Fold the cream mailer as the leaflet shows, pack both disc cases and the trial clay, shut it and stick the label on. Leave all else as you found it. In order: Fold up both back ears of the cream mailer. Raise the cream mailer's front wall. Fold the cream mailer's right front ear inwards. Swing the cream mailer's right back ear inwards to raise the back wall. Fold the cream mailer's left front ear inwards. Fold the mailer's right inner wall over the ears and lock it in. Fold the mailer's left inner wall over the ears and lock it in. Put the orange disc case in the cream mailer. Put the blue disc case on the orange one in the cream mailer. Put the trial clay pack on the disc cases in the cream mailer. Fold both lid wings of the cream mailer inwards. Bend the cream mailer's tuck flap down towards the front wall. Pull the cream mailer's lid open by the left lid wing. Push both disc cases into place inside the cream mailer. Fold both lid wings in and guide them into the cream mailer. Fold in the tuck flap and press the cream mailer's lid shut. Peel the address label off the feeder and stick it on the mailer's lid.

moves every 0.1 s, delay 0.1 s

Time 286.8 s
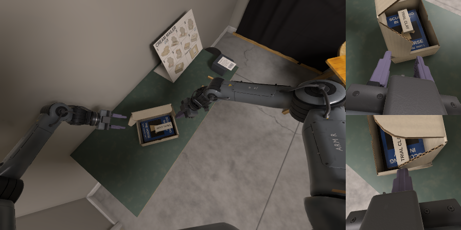C568 R508686320447584487475500597000e596585292 L435681308574566511493524403045e381609232 E492568

R508501499 L491484483501486497500
R508501501 L494484482501483497500
R510499505 L497486482501482497500
R510497509500499500500 L498487484501482497500
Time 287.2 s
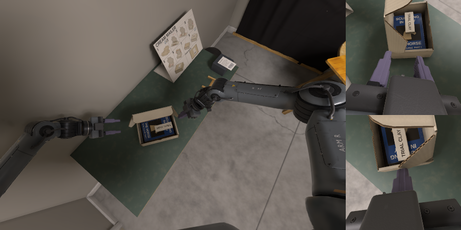C568 R512687320447584487475500597000e598585291 L432675300571564528516525404045e372606213 E492568

R510496513 L500489487501482497500
R511496515500499500500 L501491488501482497500
R510495513 L502493490501482497500
R507496510500499500500 L503496492501482497500
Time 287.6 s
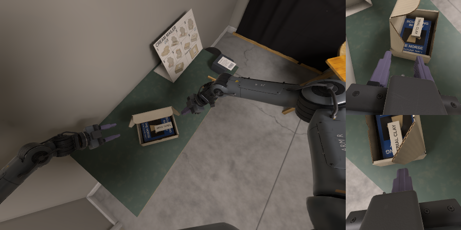C568 R516685326447584486474500597000e599584291 L432670294563561548542525413045e366598197 E492568

R504499505 L505499493501482497500
R501500502 L506501495501482497500
R500500500 L507503497502482497500
L509505499502482497500
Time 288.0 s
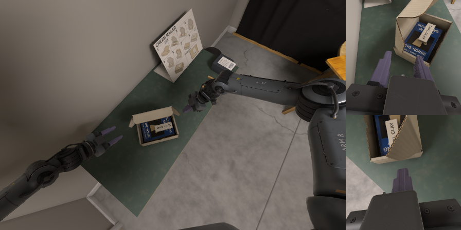C568 R518684328447584485473500596000e598583291 L435670292548557567568524431045e365595189 E492568

L510507500501482498500
L510508501501482498500
L511509502501482497500e514530494
L511510502501483497500e518534494
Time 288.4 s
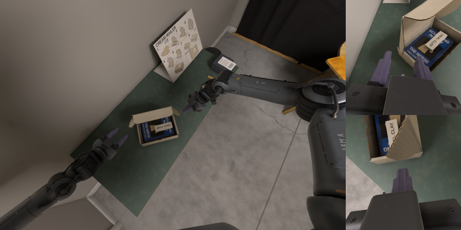C568 R518684328447584485473500596000e598583291 L439673292532554577584522450045e369603186 E492568

Re498496502 L509508502501485498500
L508507500500488499500
L504504501
L501501501501498500500
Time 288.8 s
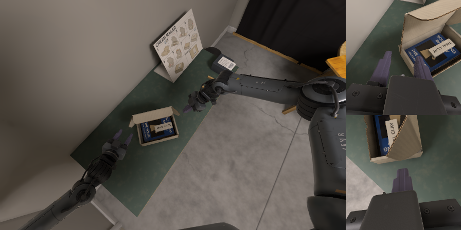C568 R518684328447584485473500596000e598582292 L443676293517553583593520468045e377618183 E492568

hold
hold
L502501510496501499500
L503503520493501498500
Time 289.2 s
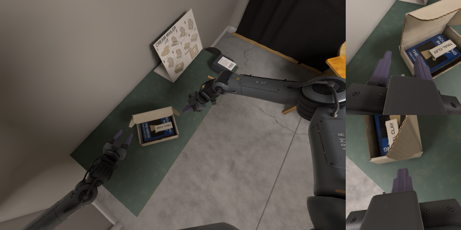C568 R518684327447584485473500596000e598582292 L443677293517553583593520468045e378618183 E492568

L503505527493501498500
L505509526493501498500
L505510524
L504511520498500500500
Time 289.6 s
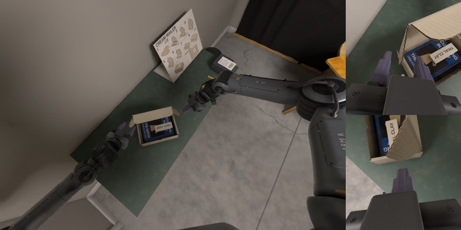C568 R518684328447584485473500596000e598582292 L444680306520561577593514466045e381624194 E492568

L504512514
L503509512
L502505506
hold
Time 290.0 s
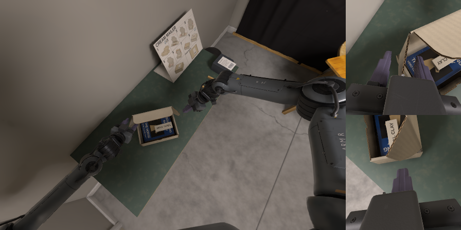C568 R518684328447584485473500596000e598582292 L446684311520561576593513465045e385627197 E492568

hold
L500500500500500500460
L500500500500500500460
L500500500500500500460
hold
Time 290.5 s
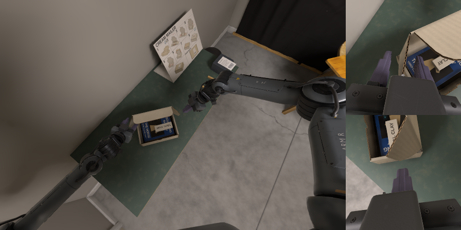C568 R518684328447584485473500596000e598582292 L446684311520562576593513465045e385627197 E492568

L500500500500500500460
L500500500500500500471
hold
hold
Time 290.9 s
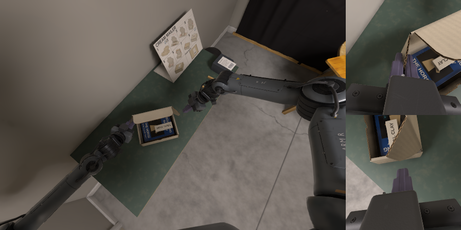C568 R518684328447584485473500596000e598582292 L446684311519562576593513465007e385627197 E492568

hold
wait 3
R494499499 L502500500500497499500
R488499499500501500500 L503500499500493498500
R486499498 L503500499501490497500
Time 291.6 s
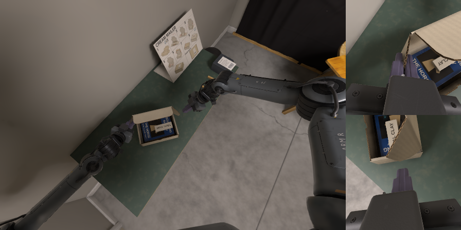C568 R516684327447584486473500596000e597582292 L446684311517561577594513469006e386629197 E492568

R487499497 L503501499501488497500
R489500496 L504501499501487497500
R491500496 L505501499501487497500
R493501495 L505500499501486496500
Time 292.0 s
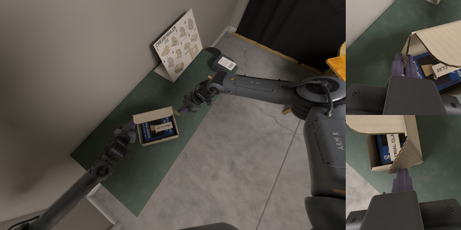C568 R511684326447584486474500597000e595583293 L447684310507560580598510484006e392634195 E492568

R493501496 L505500500501486496500
R493501495 L504500500501486497500
R492501496 L505501501501487497500
R492501496 L505501501501487497500e524513509
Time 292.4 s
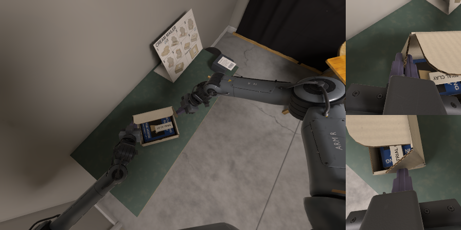C568 R508684324447584486474500597000e594583293 L449684310492558581600505506006e402641195 E492568

R493501496 L505501501501488497500
R494500496 L504500501501490497500
R495501496 L504501500501492498500
R497502496 L503502498502495500500
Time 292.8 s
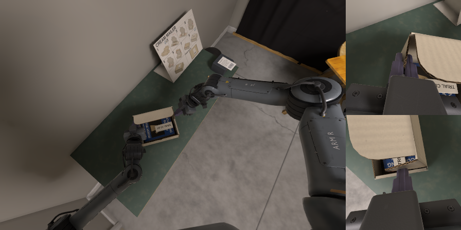C569 R501683321447584487476500597000e589583291 L447683310480557580597499525006e409646199 E492568

R499503495 L503503496505499501500
R501505495 L503505494508501502500
R501506494 L503506493509501503500
R501507492 L503507493510500503500
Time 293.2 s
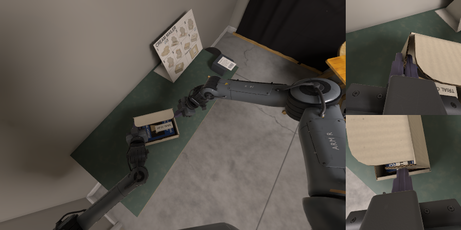C569 R501684319447584487476500597000e589584290 L448684308477550583596499527006e410646197 E492568

R501509491 L503508493511500503500
R502510492 L503509493511501503500
R502510492 L503509493511501503500
R502510492 L502510494511500502500
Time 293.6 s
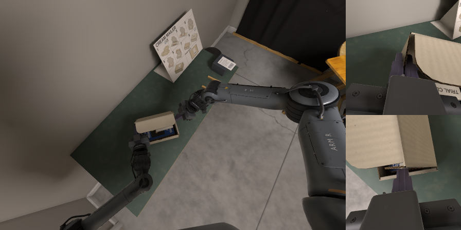C569 R502688315447584487476500597000e590586289 L449687305475533591596498527006e413647194 E492568

R502510493 L502510495511500502500
R501509494 L502510495510501503500
R501508495 L502509495509501503500
R501507496 L502508496508500502500
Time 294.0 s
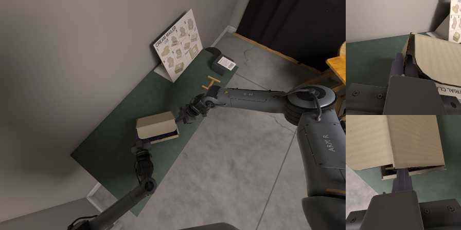C568 R506694314447584486474500597000e595590291 L453692303472515595596498528006e423650193 E492568

R501506497 L502506497506500501500
L502504499
R499501500 L501502500
R499500500
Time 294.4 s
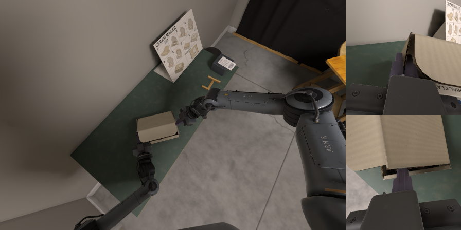C569 R503695311447584487476500597000e591590288 L450693301473505596596497527006e423650193 E492568

hold
hold
R507499502
R514498503500501500540e508493499
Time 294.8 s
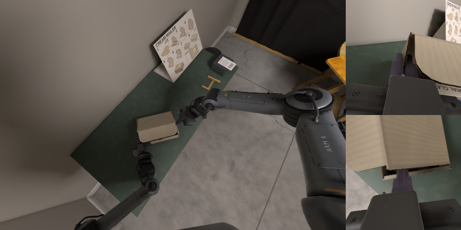C569 R503695311447584487476500597000e591590288 L450693301473505596596497527006e423650193 E492568

R519494503501501498540e512489498 Le497499503
R519486501503500497540e515486498
R514474496506501495540
R507462490508502493540
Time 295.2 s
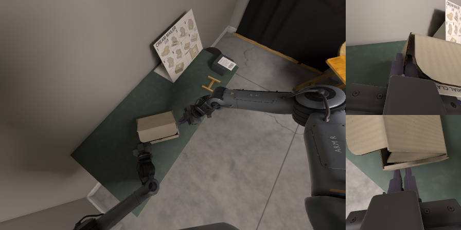C569 R510692312449585489476498597016e596586287 L450693301473505596596497527006e422650194 E492568

R499456487510502491540
R493456484510502490500e500468504
R484462483511502489500
R475471483512502488500
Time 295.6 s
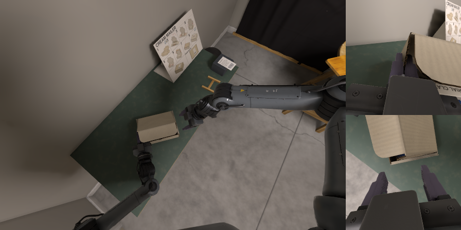C569 R510674306460592503479487597070e601573287 L450693301473505596596497527006e422650194 E492568

R465486485512502488500
R459500487512503487500
R455510489510503488500e413502514
R454516491509502490500e414506504
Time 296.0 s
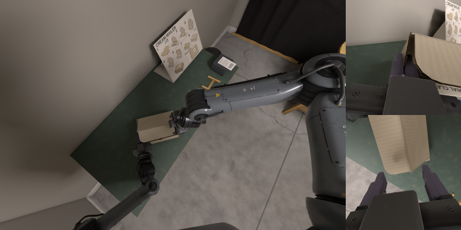C569 R494667299480595524478472594070e568568296 L450693301473505596596497527006e422650194 E492568

R461517492507501492500
R469514493505501494500
R484508497
R495502499501500499500
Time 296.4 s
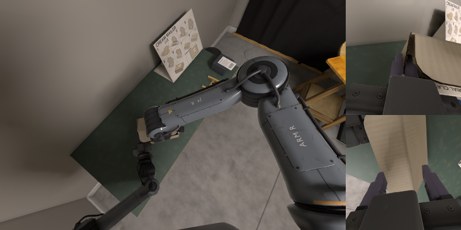C568 R481675297490594533475466591070e548573296 L453694301472505596596498528006e428651194 E492568

hold
hold
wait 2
R501501500
hold
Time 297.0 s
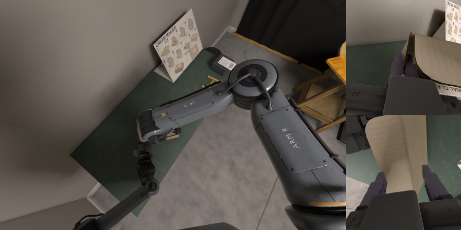C568 R481675298491594533475466591070e548573296 L453694301472505596596497528006e427651194 E492568

R501500500
hold
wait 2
R501506501
R501512501
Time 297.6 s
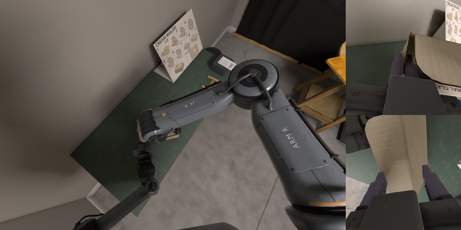C568 R482675298491594533475466591070e548573296 L453694301472505596596497528006e427651194 E492568

R501515501
R500514502
R500512503
R500509502
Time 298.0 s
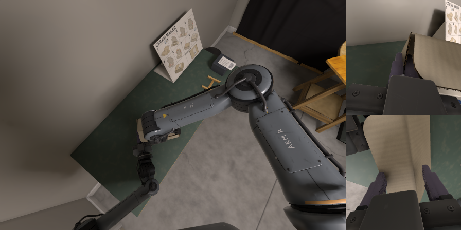C568 R482682299491594533475466591070e548578296 L453694301472505596596497528006e428651194 E492568

R500505501
R500502500
hold
hold
hold
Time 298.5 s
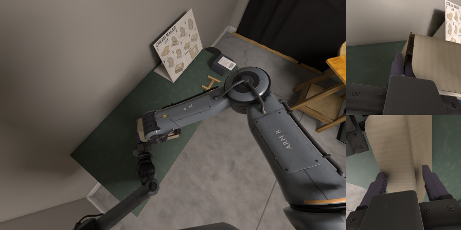C568 R482683299491594533475466591070e548579296 L453694301472505596596497528006e428651194 E492568

R500497502
R499495504
R498495506
R499496507
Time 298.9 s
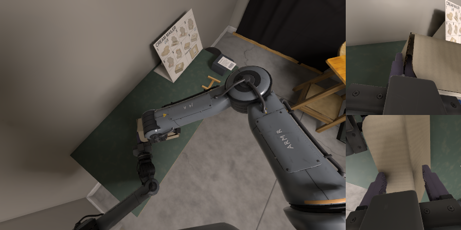C568 R481681300491594533475466591071e548578296 L453694301472505596596497528006e427651194 E492568

hold
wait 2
L500501500499500500525
hold
hold
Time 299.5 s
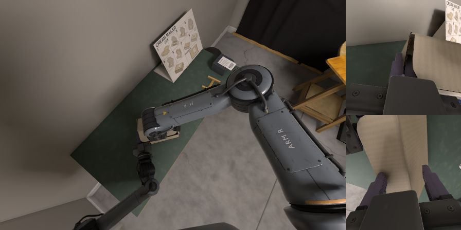C568 R481681301491594533475466591070e548577296 L453694301472505596596498528006e427651194 E492568

hold
hold
hold
L501500496
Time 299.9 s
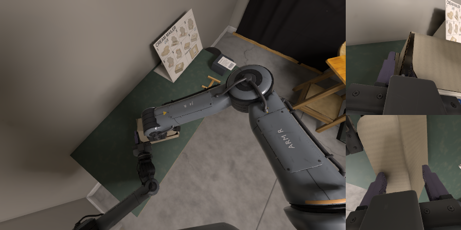C568 R481681301491594533475466591070e548577296 L453695301472506596596498528031e427651194 E492568

L503500490e503500487
L504499483e504499481
L506498478e504499480
L506499476e505498477
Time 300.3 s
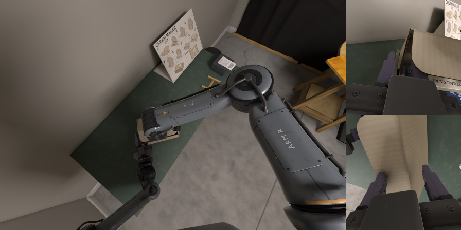C568 R481681301491594533475466591070e548577296 L455694295472506596596498528031e429651187 E492568

L507499475e507498474
L507499477e508497475
L505499481e506497480
L503499488501500500500
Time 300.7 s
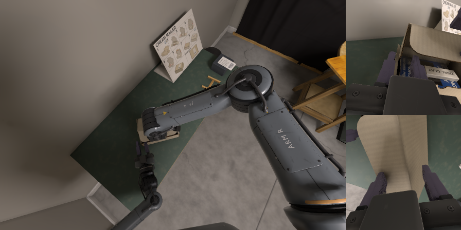C569 R478680300491594533477466591070e545576294 L454693285474506596596498526031e426649179 E492568

L501500495
hold
L500500500
hold
L499499500499502501500
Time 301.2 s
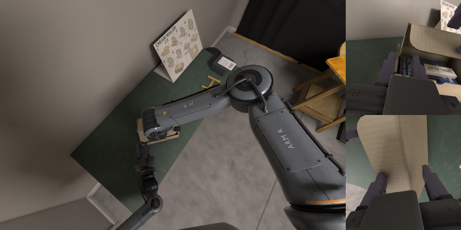C569 R478680300491594533477466591070e545576294 L455693283474505596596498526031e427649176 E492568

L497499499496506504500
L494500498494510506500
L492500498493512508500
L492499498492513509500
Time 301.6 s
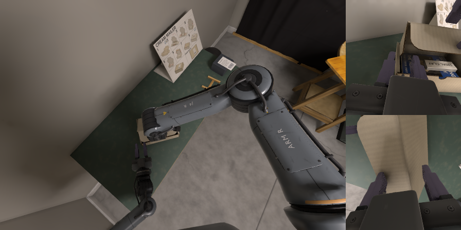C569 R478680300491594533477466591070e545576294 L452692282486511598599508513031e414645175 E492568

L492500497491514509500
L490500496490515508500
L489500496490515507500
L487501496490514506500
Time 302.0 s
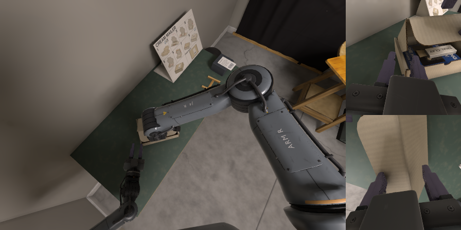C569 R478680300491594533477466591070e545576294 L449692281503523597598519493031e399639175 E492568

L484501495490515506500
L479500494490516505500
L476500492491516504500
L476499493491516503500
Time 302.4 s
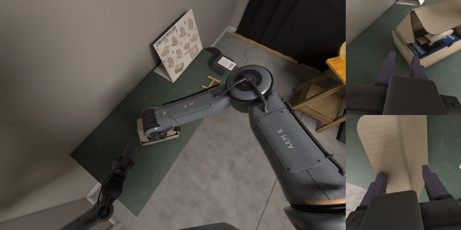C569 R478680300491594533477466591070e545576294 L439692278524540588590524464031e375619180 E492568

L476499494492516503500
L475498495492517504500
L475499495492517505500
L476498498493517506468
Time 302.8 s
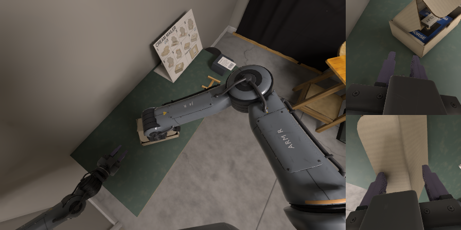C569 R478680300491594533477466591070e545576294 L430692275540551576579524443031e365605184 E492568

L479498500493517506500
L481498503493516507500
L484498505493516508500
L488498509493515509500
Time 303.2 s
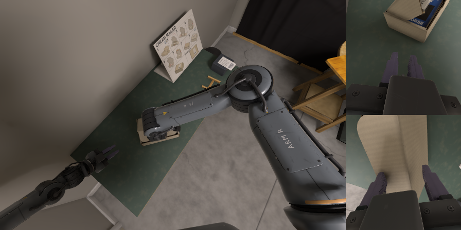C569 R478680300491594533477466591070e545576294 L421691276551563559559524423015e360593188 E492568

L491498513494515510500
L495499517493514511500
L499499521493513512500
L505499526493511513500
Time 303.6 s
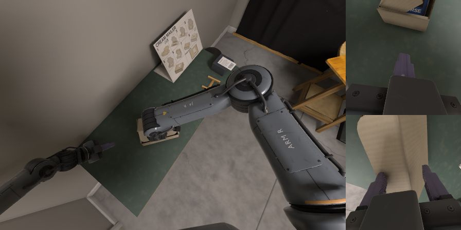C569 R478680300491594533477466591070e545576294 L417690282551576541537523410000e360593195 E492568

L509498531493510514500
L514497536492509515500
L518498539492507516500
L522498542493504516500
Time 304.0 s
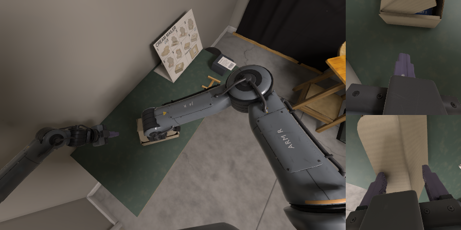C569 R478680300491594533477466591070e545576294 L423689299535591523518518403000e369606218 E492568

L524498543494502515500
L526498544494501514500
L527498543494500513500
L529499542496498510500
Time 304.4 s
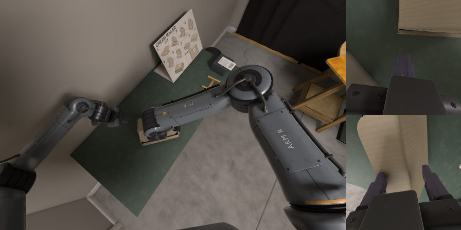C569 R478680300491594533477466591070e545576294 L434688318516598514512513402000e387609246 E492568

L531502538497496506500
L534508532497495501500
L537514527498494494500
L536521521498493491500
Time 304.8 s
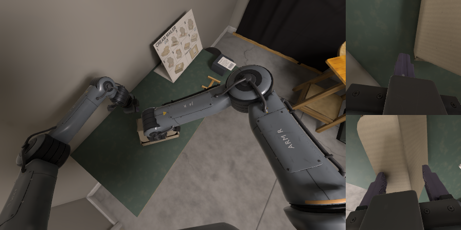C569 R478680300491594533477466591070e545576294 L449691333514598511519508402000e408608261 E492568

L531525514499494492500
L524528508500496494500
L515531501
L511527496
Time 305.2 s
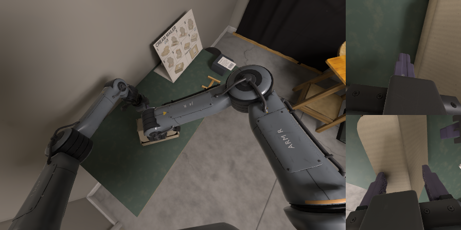C569 R478680300491594533477466591070e545576294 L459702337522597510526505403000e419610265 E492568

L508519490
L506511488
L503505488
L503501490
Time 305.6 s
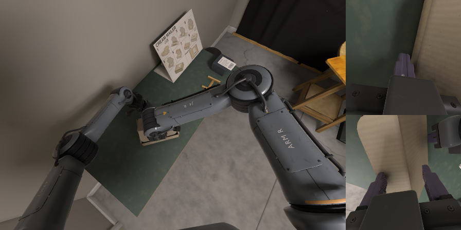C569 R478680300491594533477466591070e545576294 L463709332522597511526505403000e421615262 E492568

hold
hold
hold
hold
R499506503499500500500
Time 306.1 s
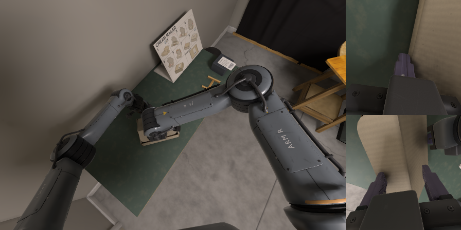C569 R478680300491594533477466591070e545576294 L463709331522597511526505404000e419616261 E492568

R498511506
R498516507498500499500
R498519506495500499500e493509497
R498521506494500498500
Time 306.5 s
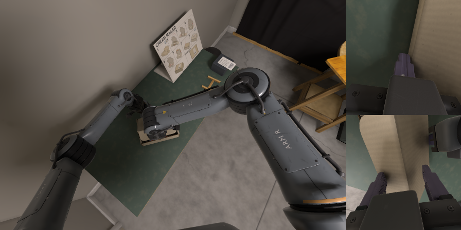C569 R477684302492595531476468592071e544579293 L463709331522597511526505404000e419616261 E492568

R498520506494500498500
R499518504495500499500
R499514503496500500500
R500507502
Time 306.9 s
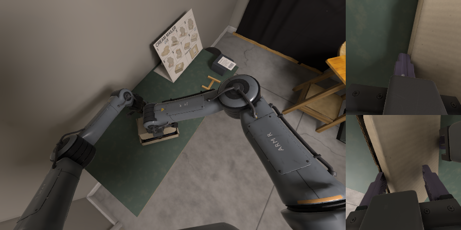C568 R480694305494598521474478594071e545584294 L466710332522597511527505404000e423617261 E492568

R500502501
R500500502501500500500
hold
R500501501
R500505500
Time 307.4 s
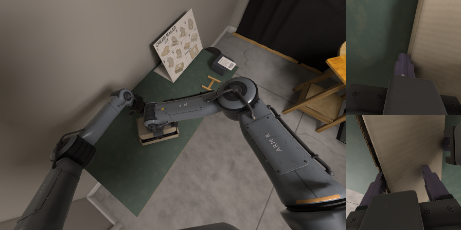C568 R480696305494598519474480594071e545586294 L466710332522597511527505404000e423617261 E492568

R500509500
R501511498
R501514496499500500523
R502513494498500499500
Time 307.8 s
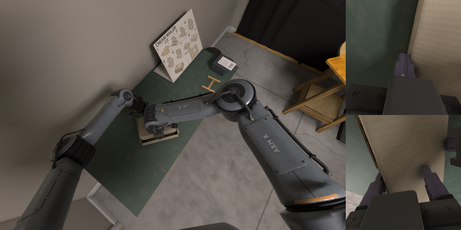C568 R480699304494598520474479594071e545589293 L466710332522597511527505404000e423617261 E492568

R502509496497500499500
R501506497496500499500
R501503498497500499500
R500500498497500499500
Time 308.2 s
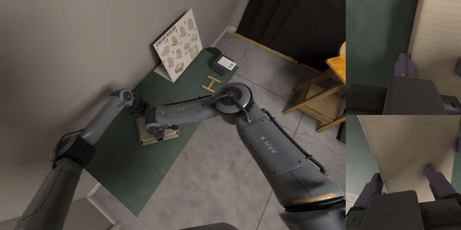C568 R481702303495598517474483595093e544590292 L466710332522597511527505404000e423617261 E492568

R500500498497500499500
R500500498497500499500
R500500498497500500500
R500501498497500500500
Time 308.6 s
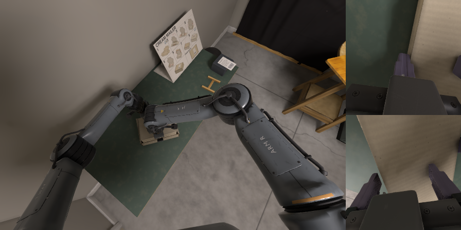C568 R481702303497599513474486596094e543590292 L466710332522597511527505404000e423617261 E492568

hold
R500501498498500499500
hold
hold
